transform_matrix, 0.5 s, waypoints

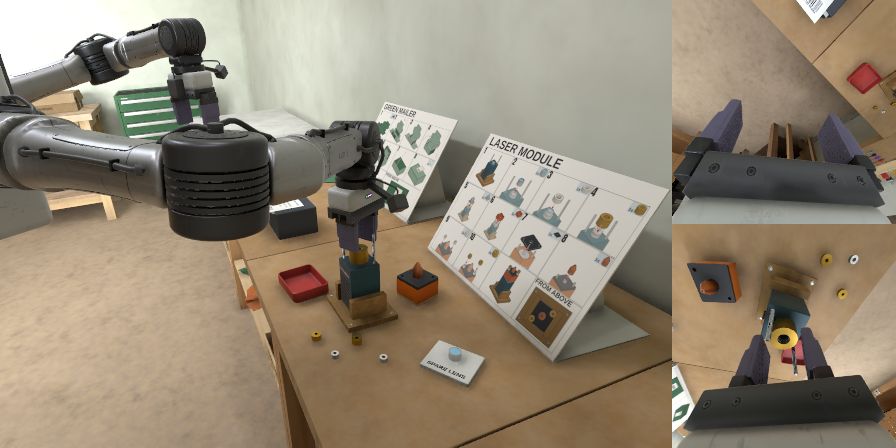R 432 -532 153, 0 0 -100, -100 3 0, 41. L 441 -80 330, 0 0 -100, 0 -100 0, 94. Base. Camera -128 -963 495, 69 60 -40, 63 -77 -6
right matrix: -0.034 -0.999 -0.005 0.432 -0.999 0.034 0.000 -0.532 0.000 0.005 -1.000 0.153; gripper: 0.041
left matrix: 1.000 0.000 0.000 0.441 0.000 -1.000 0.000 -0.080 0.000 0.000 -1.000 0.330; gripper: 0.094
base: 0.000 0.000 0.000

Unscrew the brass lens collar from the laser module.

right matrix: -0.412 -0.911 0.002 0.432 -0.911 0.412 0.003 -0.531 -0.003 -0.001 -1.000 0.125
